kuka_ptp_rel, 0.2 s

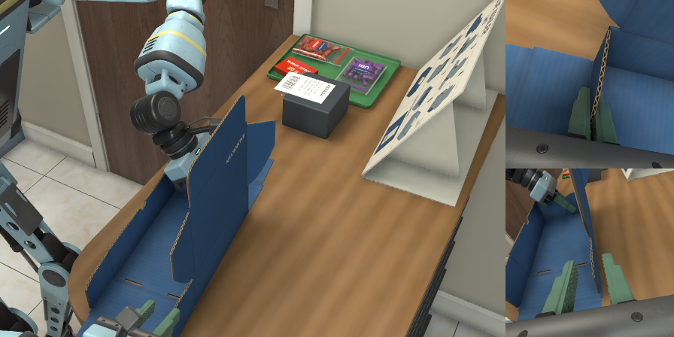R joints 85 42 -60 55 -44 82 -89, 602 -249 111, 1 93 -37, 100 -1 1, 31. L joints 114 24 -113 106 -133 68 -83, 554 85 26, 59 0 -81, -1 -100 0, 3. Torso joints 451. Base. Camera 933 -725 923, -27 68 -68, 93 36 0

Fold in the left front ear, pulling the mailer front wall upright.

R: PTP_REL {A1 0.02, A2 0.03, A3 0.02, A4 -0.04, A5 0.01, A6 0.07, A7 -0.01}
L: GRIP(0.3)
